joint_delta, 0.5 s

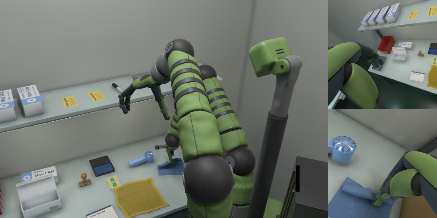R joints 37 38 2 126 -127 47 146, 441 -543 56, -10 -4 -99, 42 -91 0, 0, tips 16 28 146, 15 42 144, 6 35 76. L joints -61 4 4 90 -42 86 60, 362 -13 708, 0 0 -100, -100 0 0, 118, tips 15 27 141, 23 -110 144, 6 -110 144. Torso joints 533. Camera 14 813 1283, 28 -80 -53, -94 -34 1

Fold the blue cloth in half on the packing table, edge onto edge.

R488580513556415653635500t500511500i502490495m500500497 L500499500501500500501500
